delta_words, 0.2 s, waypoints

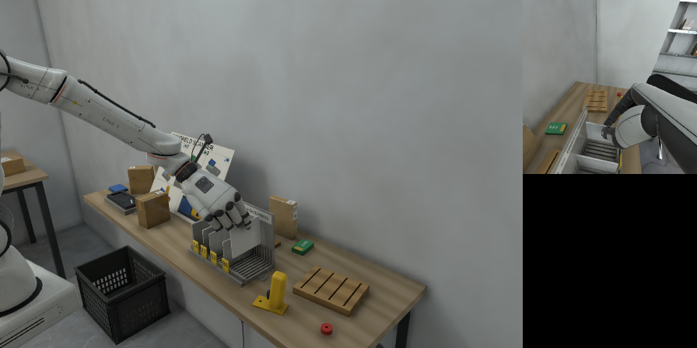R -63 484 921, 42 87 27, 59 -3 -81, 0, tips 21 56 176, 23 76 178, 9 64 89, -15 60 80, -31 60 72. Base. Camera 643, -1 35 94, 100 3 0

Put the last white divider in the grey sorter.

R left 3 down 5 away 9 tipleft 1 open 1t501511496i502490497m500500500r501499501l501500500 B500500500
